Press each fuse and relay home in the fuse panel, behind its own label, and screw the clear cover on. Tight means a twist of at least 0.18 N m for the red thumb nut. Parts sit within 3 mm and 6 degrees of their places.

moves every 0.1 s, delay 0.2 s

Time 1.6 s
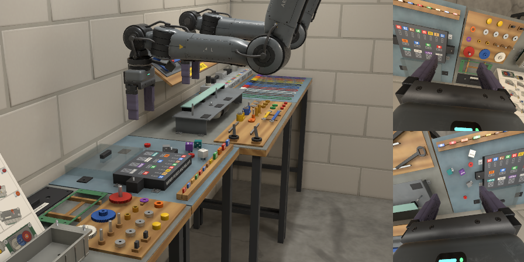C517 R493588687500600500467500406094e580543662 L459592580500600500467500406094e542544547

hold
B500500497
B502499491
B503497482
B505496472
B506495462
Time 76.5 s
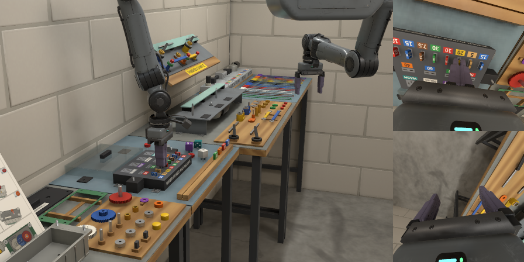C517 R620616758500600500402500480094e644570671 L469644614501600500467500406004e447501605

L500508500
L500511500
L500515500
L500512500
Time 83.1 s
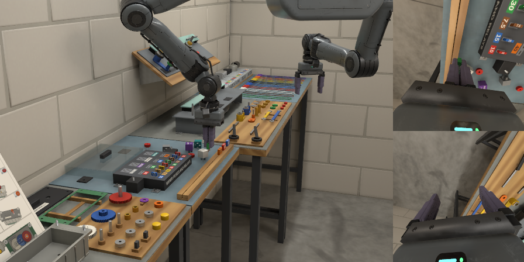C517 R620616758500600500402500480094e644570671 L507639648500600499406500534008e452522625

L448495472
L449500473
L449503473
L451505474
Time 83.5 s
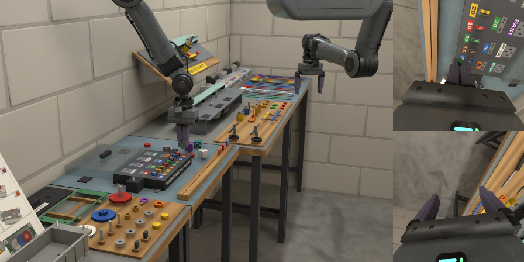C517 R620616758500600500402500480094e644570671 L484635635500600499406500534008e447505611

L454506476
L464507481
L474509486500499500500
L487511493
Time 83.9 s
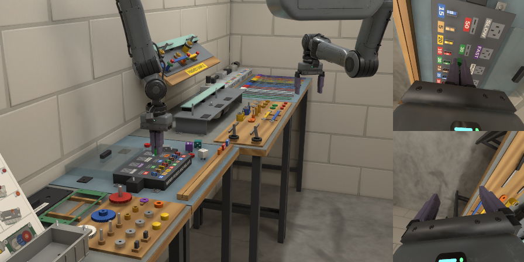C517 R620616758500600500402500480094e644570671 L462637624500600499406500534008e446496605

L497512498
L501508500
hold
L499500500
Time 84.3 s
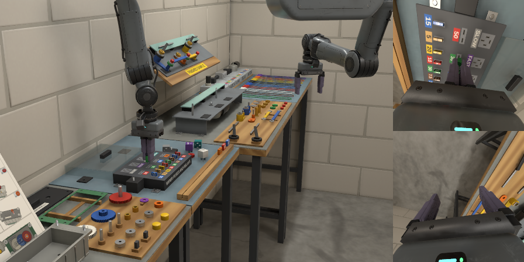C517 R620616758500600500402500480094e644570671 L458642622500600499406500533008e447498606

hold
hold
hold
L500502500
L501504500
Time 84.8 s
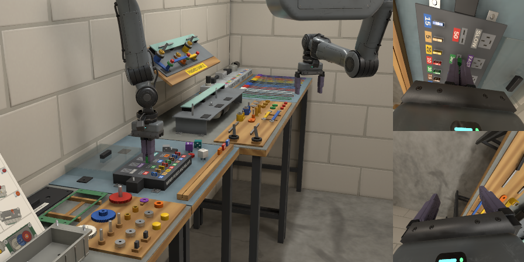C517 R620616758500600500402500480094e644570671 L458642622500600499406500533008e447499606

L501508500
L500512500
L500514500
L500515500
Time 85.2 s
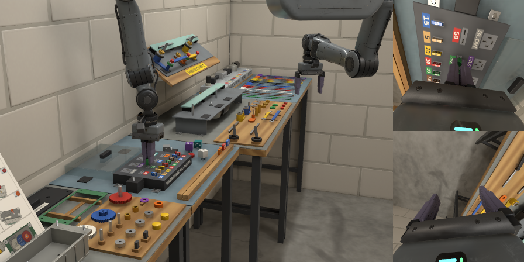C517 R620616758500600500402500480094e644570671 L458645622500600499406500533008e447501607

L500512500
L500512500
hold
hold
L500505500
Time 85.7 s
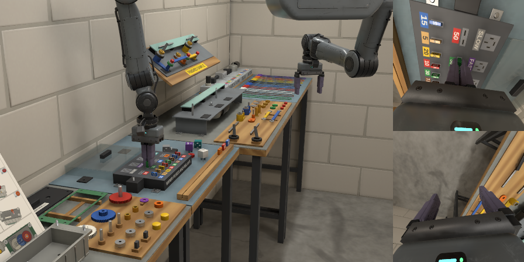C517 R619616758500600500402500480094e644569671 L458646622500600499406501533008e447503608

L500500500
L500499500
hold
hold
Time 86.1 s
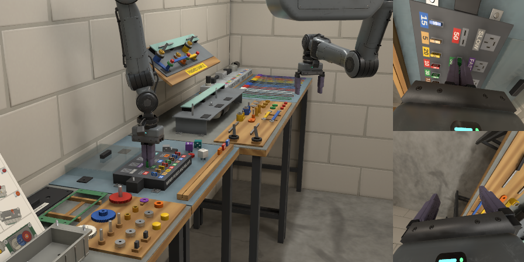C517 R620616758500600500402500480094e644570671 L458646622500600499406500533008e447503607

hold
L500498501500500500514
hold
hold
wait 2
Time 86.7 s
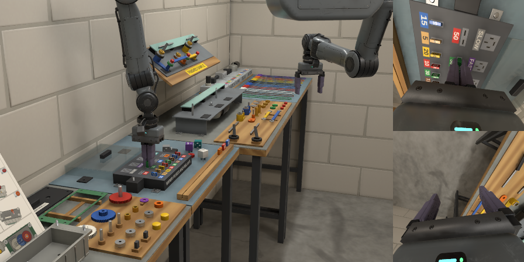C517 R620615758500600500402500480094e644570671 L458646622500600499406500533008e447503607

hold
L500501499
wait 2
L500500500
hold
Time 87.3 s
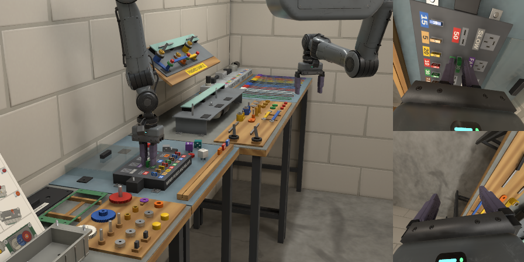C517 R620616758500600500402500480094e644570671 L458646622500600499406500533022e447502607

L500498500
L500489500
L502480501
L511483508
L524491517
L536494525
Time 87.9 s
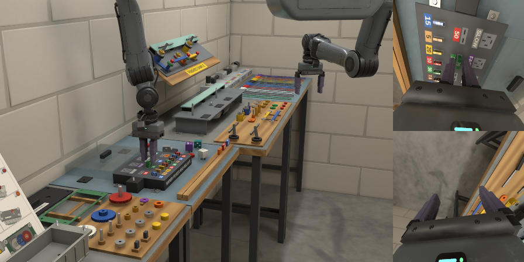C517 R620616758500600500402500480094e644570671 L458641622500600499406500533022e447498606

L543494530
L546498532
L547502532e502526523
L547504532
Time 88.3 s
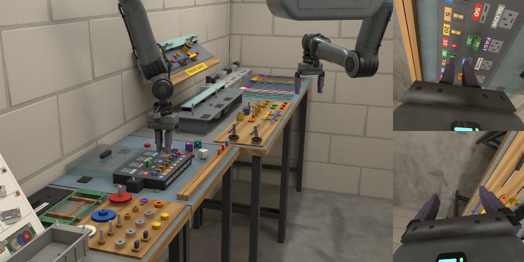C517 R620616758500600500402500480094e644570671 L473637632500600499406500533022e447500608

L545504533500501500500
L546505531
L546506531
L544506531
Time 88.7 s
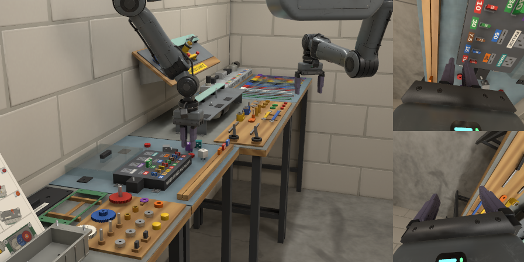C517 R620616758500600500402500480094e644570671 L493639646500600499406500533022e448513619

L541505528e519529536
L532504522
L523504516
L512506508
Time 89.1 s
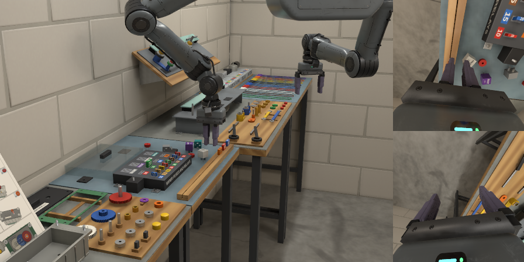C517 R620616758500600500402500480094e644570671 L513641660500600499406500534022e455527634

L503507502
L499505499
hold
hold
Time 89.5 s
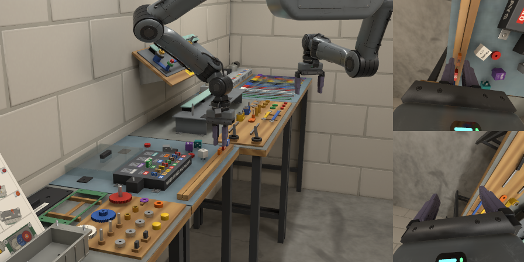C517 R620616758500600500402500480094e644569671 L519644664500600499406500534022e459533639

L500500500
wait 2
L500507500
L500513500
L501514500
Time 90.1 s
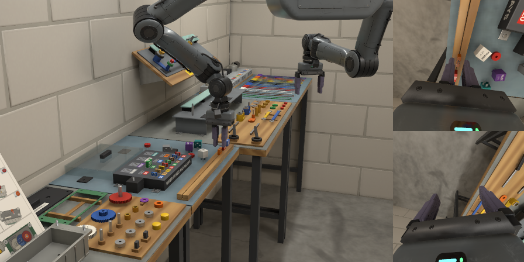C517 R620616758500600500402500480094e644569671 L519644664500600499406500534022e460533639

L501512500
L500508500
hold
hold
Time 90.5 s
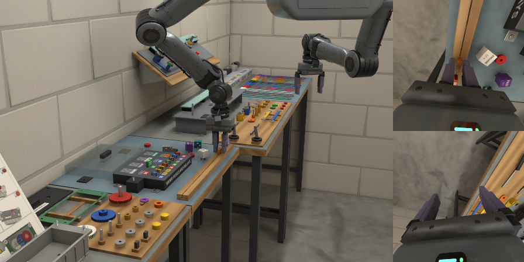C517 R620616758500600500402500480094e644569671 L519650664500600499406500534022e461535640

L500499501500500500478
hold
L500500500
hold
hold
